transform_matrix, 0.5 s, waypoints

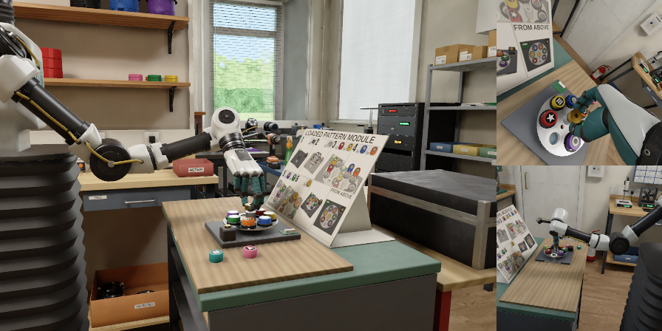R 566 -274 93, -1 0 -100, 21 -98 0, 28, tips 15 24 125, 24 67 126, 7 68 126, -10 43 56, -22 42 50. Base. Camera 260 -1112 317, 33 93 -14, 94 -34 1
matrix: 0.978 0.210 -0.005 0.566 0.210 -0.978 0.003 -0.274 -0.004 -0.004 -1.000 0.093; gripper: 0.028; thumb: 0.015 0.024 0.125; index: 0.024 0.067 0.126; middle: 0.007 0.068 0.126; ring: -0.010 0.043 0.056; little: -0.022 0.042 0.050
base: 0.000 0.000 0.000

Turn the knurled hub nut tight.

matrix: 0.191 0.982 0.000 0.567 0.982 -0.191 0.000 -0.275 0.000 0.000 -1.000 0.092; gripper: 0.032; thumb: 0.015 0.023 0.125; index: 0.024 0.070 0.126; middle: 0.006 0.070 0.126; ring: -0.010 0.040 0.061; little: -0.021 0.040 0.057
